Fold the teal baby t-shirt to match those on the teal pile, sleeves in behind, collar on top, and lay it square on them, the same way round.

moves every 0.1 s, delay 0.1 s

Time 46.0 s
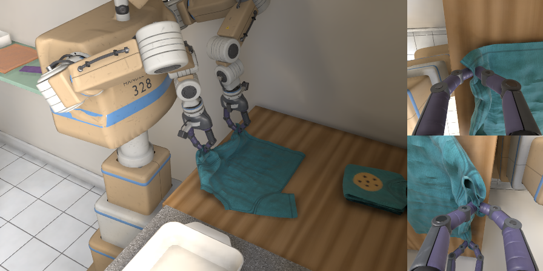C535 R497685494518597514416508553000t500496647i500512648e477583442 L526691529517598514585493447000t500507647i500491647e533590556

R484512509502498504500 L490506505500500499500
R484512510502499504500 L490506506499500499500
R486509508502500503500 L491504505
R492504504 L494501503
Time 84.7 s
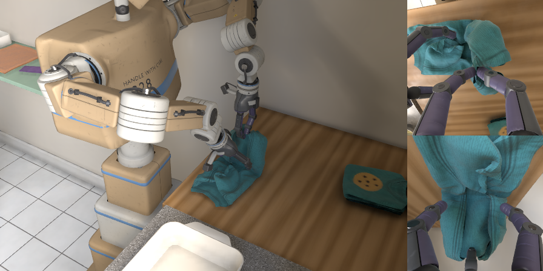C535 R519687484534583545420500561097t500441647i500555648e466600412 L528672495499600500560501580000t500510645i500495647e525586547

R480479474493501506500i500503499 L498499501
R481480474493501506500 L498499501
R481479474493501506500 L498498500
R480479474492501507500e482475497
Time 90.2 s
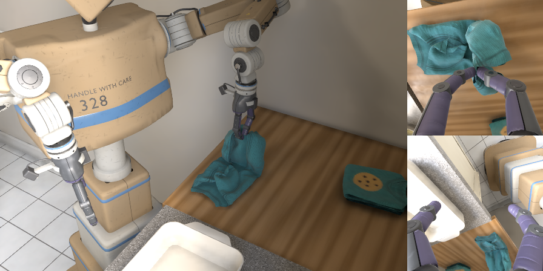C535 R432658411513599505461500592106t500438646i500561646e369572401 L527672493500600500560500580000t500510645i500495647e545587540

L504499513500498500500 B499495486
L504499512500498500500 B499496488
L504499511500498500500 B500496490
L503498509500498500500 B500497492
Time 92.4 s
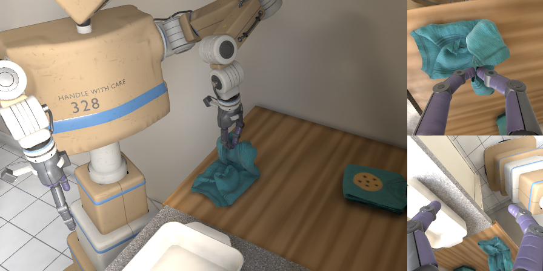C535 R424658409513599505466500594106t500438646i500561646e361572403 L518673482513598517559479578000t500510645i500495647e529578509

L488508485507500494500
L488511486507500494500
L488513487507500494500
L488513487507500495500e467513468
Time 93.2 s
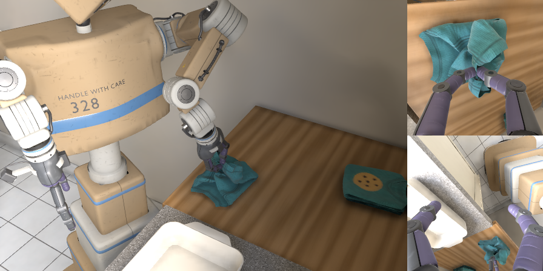C535 R424658409513599505466500594106t500438646i500561646e361572403 L509683471527590535555456571000t500510645i500495647e506586484

L495511494503500497500
L496510495503500498500
L497505498502500499500
hold
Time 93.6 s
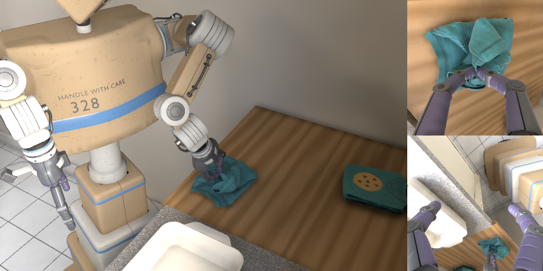C535 R424658409513599505466500594106t500438646i500561646e361572403 L507688468530587540553450569000t500510645i500495647e500591480

hold
hold
hold
hold
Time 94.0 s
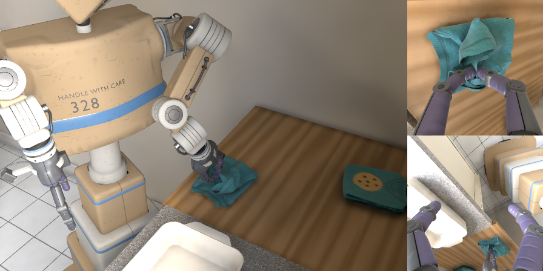C535 R424658409513599505466500594106t500438646i500561646e361572403 L507688468530587540553450569000t500510645i500495647e500591480

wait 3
L499502500499500500500
L497505498498500501500
L496507497
L497507497498500502500
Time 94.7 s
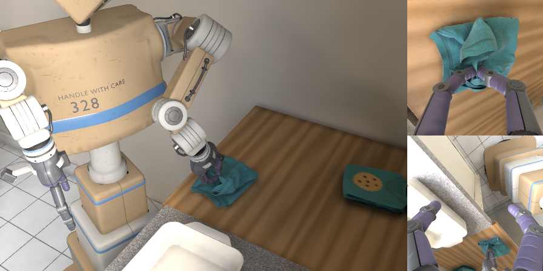C535 R424658409513599505466500594106t500438646i500561646e361572403 L506690467530588538553452569000t500510645i500495647e500592479

L497507498498500502500
L497506498498500501500
L498503499
hold
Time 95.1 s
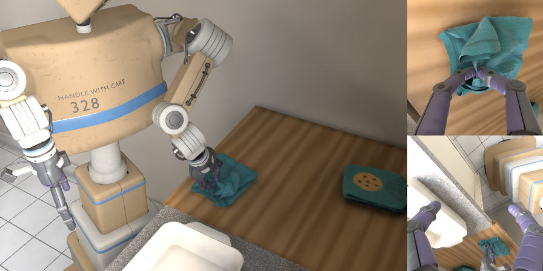C535 R424658409513599505466500594106t500438646i500561646e361572403 L505693465528589536554454570000t500510645i500495647e500594479

hold
hold
L500499502498500502500t500469480i500543464
L500500502496500503500t500478487i500531477
L500500501495500504500t500495497i500506494
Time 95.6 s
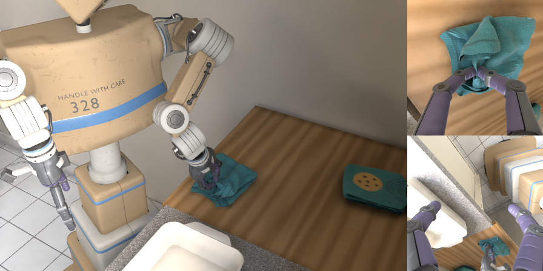C535 R424658409513599505466500594106t500438646i500561646e361572403 L505693465526590534555457572000t500510645i500495647e503594480

L500499501495500504500t500507501i500489500
L498499499493500505500t500509501i500486500
L496500496492500506500t500510502i500486501
L495500495491500507500t500504501i500493501
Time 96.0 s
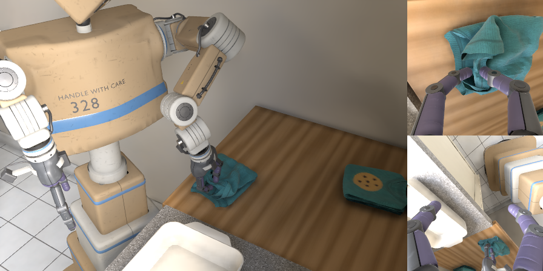C535 R424658409513599505466500594106t500438646i500561646e361572403 L504694464520595525558468575018t500518646i500483646e510592484

L495500495491500507500i500499501
L495500496491500507500t500499500
L495500496491500507500i500501500
L496499496491500507500
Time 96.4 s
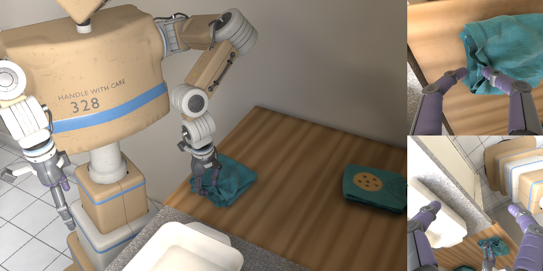C535 R424658409513599505466500594106t500438646i500561646e361572403 L501694461510599512560484578020t500519646i500482647e518591489

L496499496491500507500
L496499496491500507500
L496499496491500506500
L496499496491500506500e514501513
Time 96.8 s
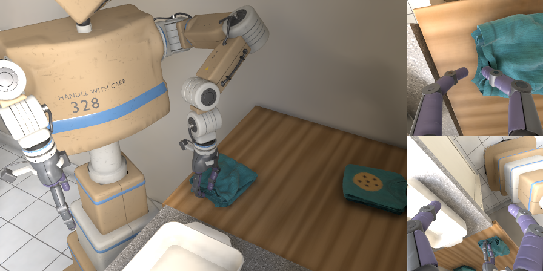C535 R424658409513599505466500594106t500438646i500561646e361572403 L499694458500600499561501579020t500519646i500482647e525592494

L496497496492500507500
L499488500494500505500
L502478504
L503474506499500501500
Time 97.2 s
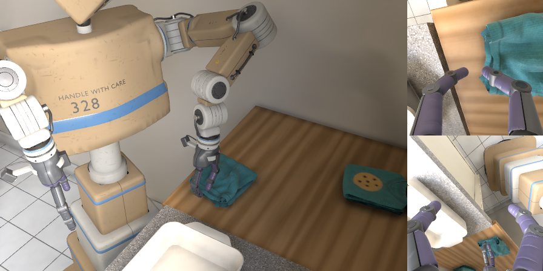C535 R424658409513599505466500594106t500438646i500561646e361572403 L499690457493599491561512579020t500519646i500482647e530589501

L503473506499500501500
L503474506499500501500
L503476506499500501500
L502484505
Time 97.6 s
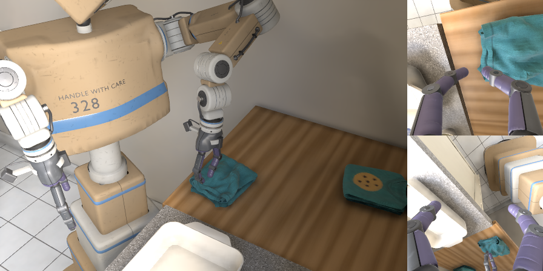C535 R424658409513599505466500594106t500438646i500561646e361572403 L500679459492599489560514578020t500519646i500482647e532583508

hold
hold
hold
hold
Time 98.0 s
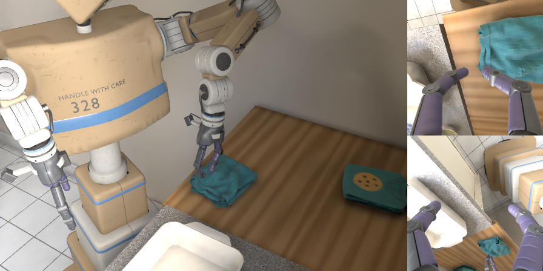C535 R424658409513599505466500594106t500438646i500561646e361572403 L500678459492599489560514578020t500519646i500482647e532582509

L506500509498500501500t500505500i500495500e506500510
L512501517497500502500t500510500i500490500
L514501521496501503500
L514502521496501503500
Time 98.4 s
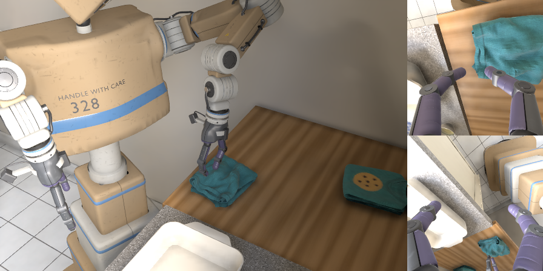C535 R424658409513599505466500594106t500438646i500561646e361572403 L505678466488598484561520577037t500528646i500474647e537583517

L514502521497500503500
L514502520497500503500
L513501519496501503500
L514501520496501503500e514517535
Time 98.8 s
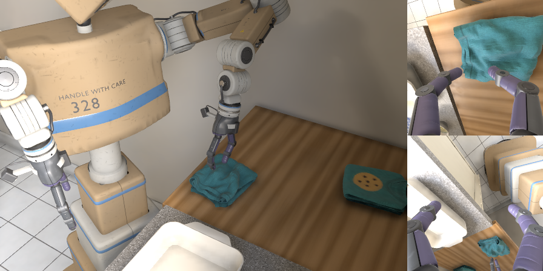C535 R424658409513599505466500594106t500438646i500561646e361573403 L510680473484597480560526576040t500528646i500472647e544587531

L514501521497500503500e512518535
L514502520497500503500
L513502520497501502500
L513502519496501502500e504521533
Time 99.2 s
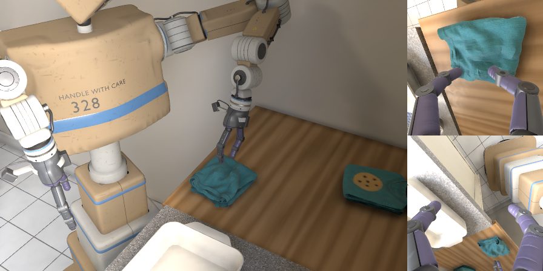C535 R424658410513599505466500594106t500438646i500561646e361572403 L517681481480595475559532574040t500528646i500472647e548595547

L513501520496500503500
L513502520497500503500
L508500512
L502499504
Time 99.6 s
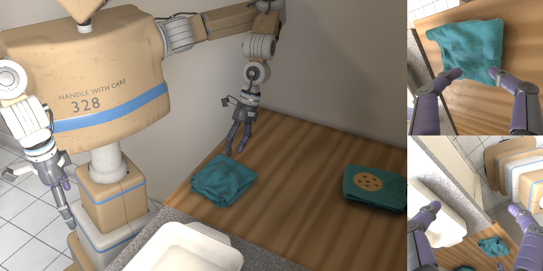C535 R424658410513599505466500594106t500438646i500561646e361572403 L522682488476593471558538572040t500528646i500472647e549602560

hold
hold
hold
hold
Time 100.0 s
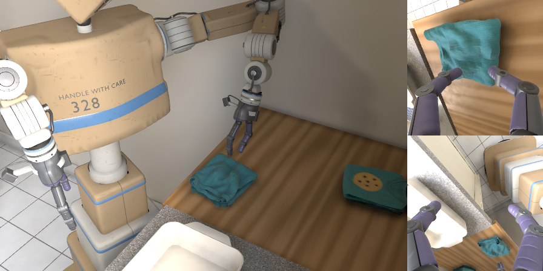C535 R424658410513599505466500594106t500438646i500561646e361572403 L522682488476593471558537572040t500528646i500472647e549602560

L498498500
L497498499
hold
hold
hold
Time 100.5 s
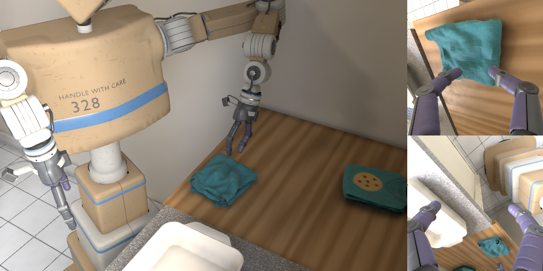C535 R424658410513599505466500594106t500438646i500561646e361572403 L521682488476593471558537572040t500528646i500472647e549602559

hold
Le500495499
Le498487497
Le497483496
Le496481494
